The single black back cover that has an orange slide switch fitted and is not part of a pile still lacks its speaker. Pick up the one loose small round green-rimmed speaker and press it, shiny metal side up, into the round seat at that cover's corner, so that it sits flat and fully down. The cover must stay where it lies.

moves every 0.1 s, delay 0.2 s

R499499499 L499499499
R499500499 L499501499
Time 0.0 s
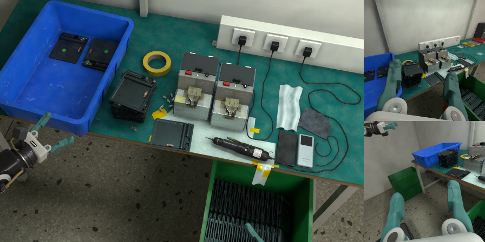C558 R549774334426507567567496574072e547706277 L434734392565507576572526436072e356700296

R500504499e500505500 L499504499e500505500
R500509500e500510500 L500509499e500510500
R499514500e499515500 L500514500e500516500
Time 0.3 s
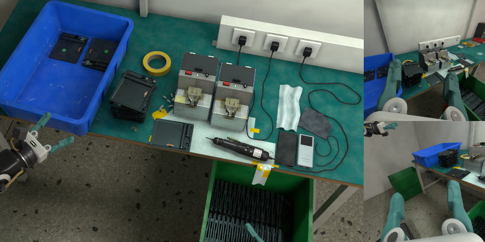C558 R549774334426507567567496574072e547706277 L434734392565507576572526436072e356700296

R499518499e499519500 L499518500e500520500
R499522499e501523500 L499522499e500522500
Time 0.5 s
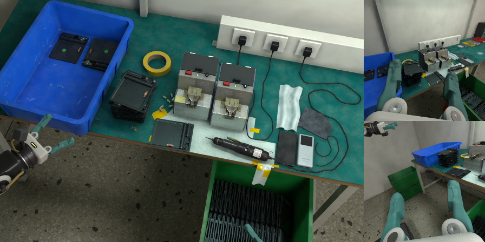C558 R549776334426507567567496574072e547708277 L434736392565507576572526436072e356702296

R500526499e503526500 L499526499e500522502
R500525499e502525501 L500526499e500521503
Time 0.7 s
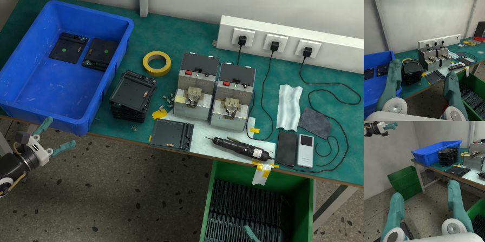C558 R549780334426507567567496574072e547712278 L434740392565507576572526436072e356706296

R499523499e501523501 L500523499e500521501
R499520500e500521500 L499520499e500521500
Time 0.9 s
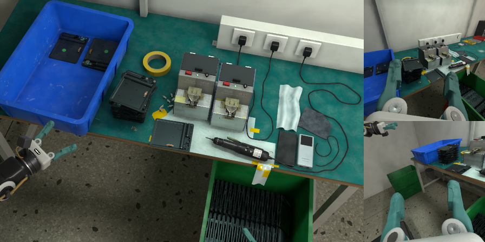C558 R549786334426507567567496574072e548717277 L434745392565507576572526436072e356710297

R499521499e500521500 L498521499e500521500
R500519499e500520500 L499520499e500521500
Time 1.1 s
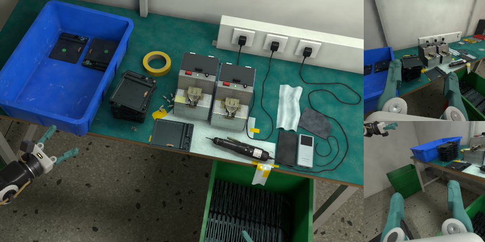C558 R549791334426507567567496574072e548722278 L435751392565507576572526436072e356715297

R499519499e499520500 L500519499e500521499
R499519500e500521500 L500519499e500521500
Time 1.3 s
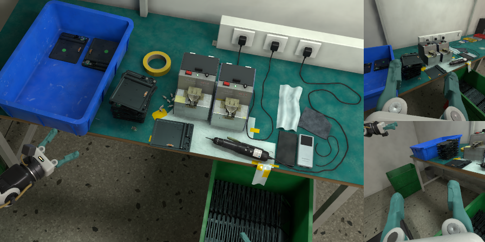C558 R549795334426507567567496574072e548726278 L434755392565507576572526436072e356719297

R499520500e500521500 L499520500e500521500
R500521499e500522500 L499521500e500521500
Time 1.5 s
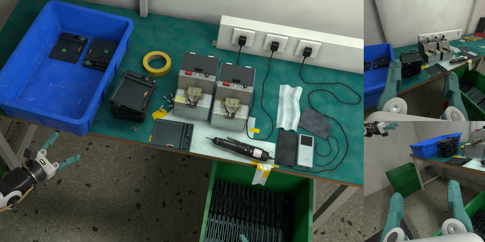C558 R549799334426507567567496574072e548731278 L434759392565507576572526436072e356724297

R500520499e500521500 L499520499e500521499
R499519499e500520500 L499519499e500521499
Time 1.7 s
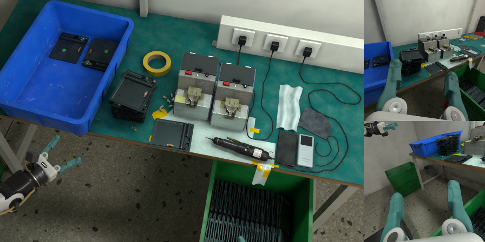C558 R549804335426507567567496574072e548735278 L434764392565507576572526436072e356728297

R499520499e500521500 L499520499e500521500
R500521499e500522500 L499521499e500521501
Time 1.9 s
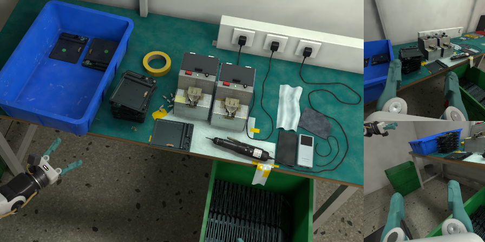C558 R549808334426507567567496574072e548740278 L434768392565507576572526436072e356733297

R500520500e500521500 L500520499e500521500
R499519500e499520500 L500519499e500521500
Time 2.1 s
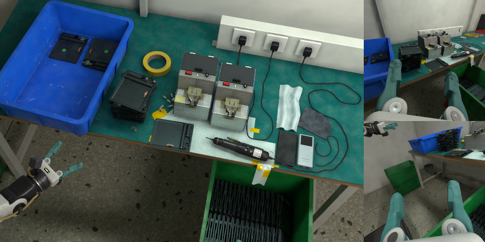C558 R549813334426507567567496574072e548744278 L434772392565507576572526436072e356737297

R499519499e499520500 L499519500e500521500
R500520499e500521500 L499520500e500521500
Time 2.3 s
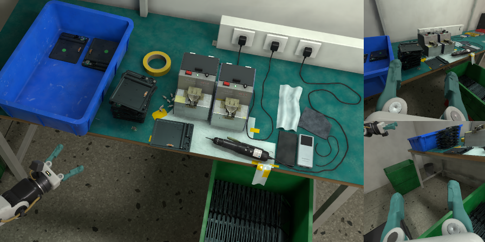C558 R549817334426507567567496574072e548748278 L434777392565507576572526436072e356741297

R500520500e500521500 L499520499e500521500
R499520500e500521500 L500520499e500520500
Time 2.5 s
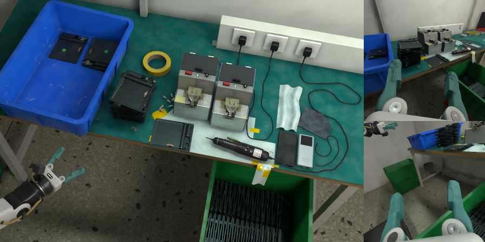C558 R549822334426507567567496574072e548755278 L434782392565507576572526436072e356748297

R499520499e500521500 L500520499e500521500
R499519499e499520499 L499520499e500521499
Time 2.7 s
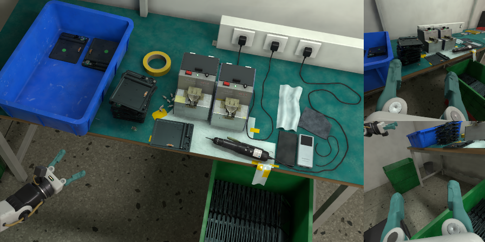C558 R549826335426507567567496574072e548757278 L434785392565507576572526436072e356750297

R500516499e498519499 L499517499e500521498
R500511499e497514499 L499511499e500518497
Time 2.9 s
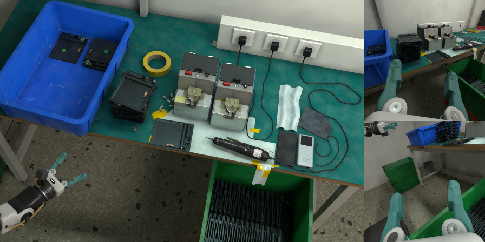C558 R549831334426507567567496574072e548764278 L434791392565507576572526436072e356757297

R500506500e498509500 L500506500e500511498
R499502500
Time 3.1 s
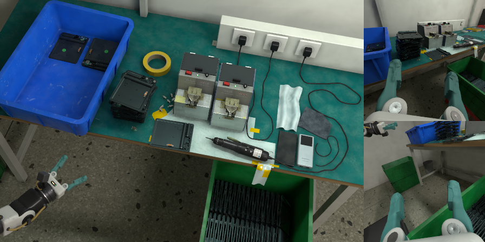C558 R549834334426507567567496574072e548765277 L434794392565507576572526436072e356759296

hold
L499500499
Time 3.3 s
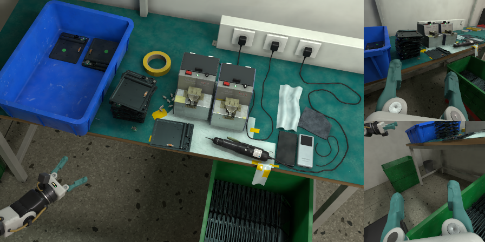C558 R549835334426507567567496574072e547767277 L434795392565507576572526436072e356762296

hold
hold
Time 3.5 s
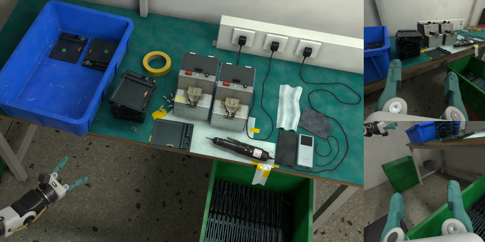C558 R549835334426507567567496574072e547767277 L434795392565507576572526436072e356762296

L507505508498498500500
L515510518495496499500
L523515527493494499500
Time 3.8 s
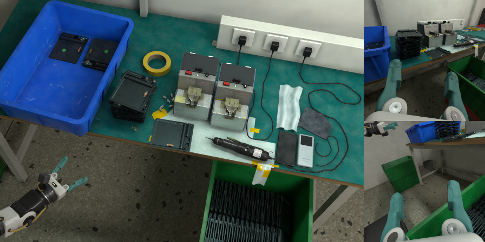C558 R549836334426507567567496574072e547767277 L434795392565507576572526436072e356762296

L526518533492493499493
L528520538492492499500e550485544
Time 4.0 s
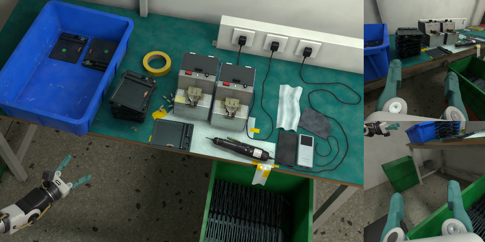C558 R549836334426507567567496574072e547767277 L439798397562510578575522437072e365755305

L528519539492492499482e551491541
L525517536492493500500e549495533
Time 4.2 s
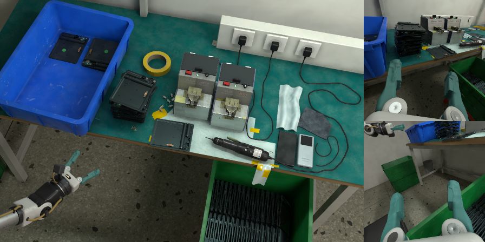C558 R549836335426507567567496574072e547767277 L443801403559514579577519439072e370753309

L521516532493493500500e555495524
L518515531493493500489e561496518
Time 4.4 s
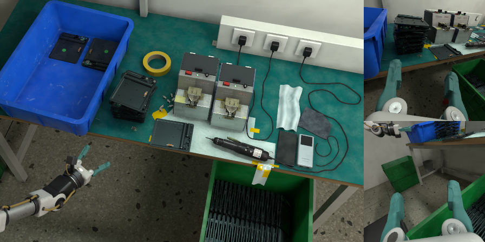C558 R549836335426507567567496574072e547767277 L449806411555518581580515442071e380752318

L518513533493493499500e564501515
L518513534493493499490e560508515
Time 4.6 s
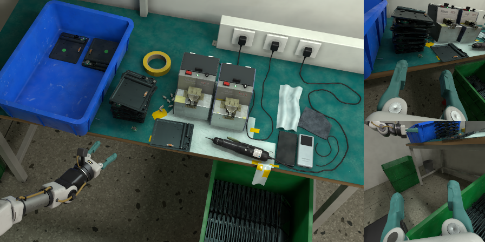C558 R549836335426507567567496574072e547767277 L454810418552522582582512445054e391752324

L519514538493493499500e555517517
L520516542493493500500e549526521
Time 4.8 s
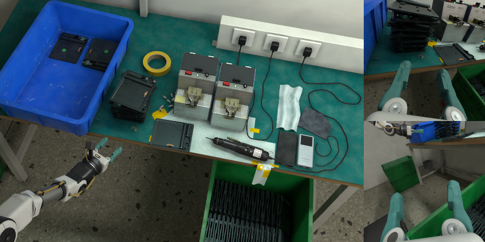C558 R549836334426507567567496574072e547767277 L459813425549526583585509448044e403752327

L517515537493492500500e538527519
L512511528493492499500e527524514
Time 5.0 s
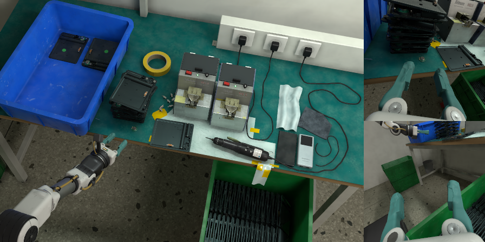C558 R549836335426507567567496574072e547767277 L463816433545530584587506451034e415755331

L508507520494494499500e518519510
L505505514495495500500
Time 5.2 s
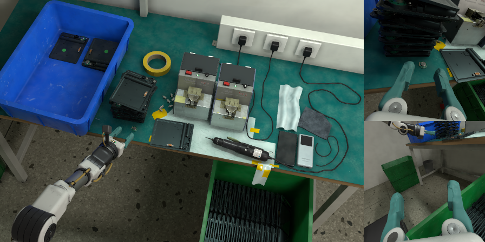C558 R549836335426507567567496574072e547767277 L467820441541535584589504455034e422761335

L502502508497497500500
hold
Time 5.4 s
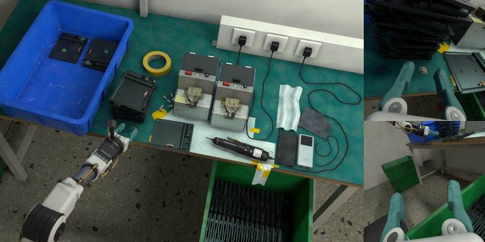C558 R549836335426507567567496574072e547767277 L470822446538538584591501459034e426765337

L499499500
hold
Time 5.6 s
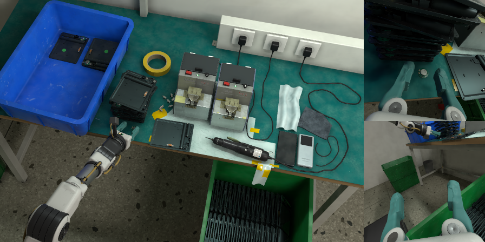C558 R549836335426507567567496574072e547767277 L470823448536541584592500461034e427767338

L499500500500500500492
L500500501
L501501502
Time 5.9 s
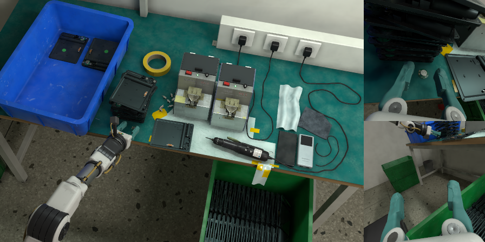C558 R549836334426507567567496574072e547767277 L471823448536541584592500461034e428767338

L502502503
L502502504
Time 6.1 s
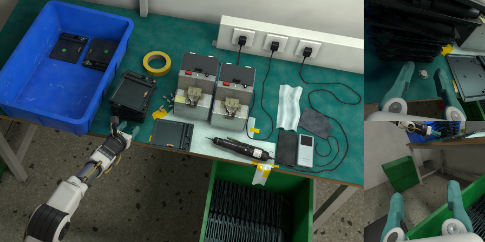C558 R549836335426507567567496574072e547767277 L471823448536541584592500461034e428768338

L502502504
L502502503
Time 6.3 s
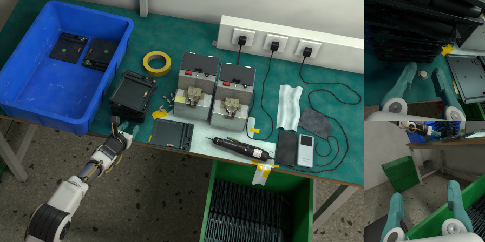C558 R549836335426507567567496574072e547767277 L471824449536541584592500461026e428769339

L502502503
L502502503e507507502
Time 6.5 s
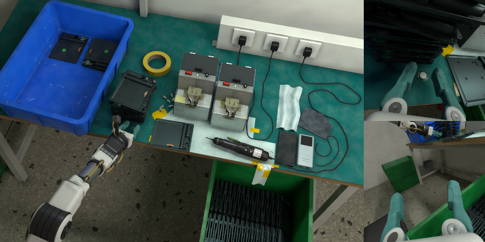C558 R549836335426507567567496574072e547767277 L472824450535541584592500461026e428770340

L501502503
L501502503
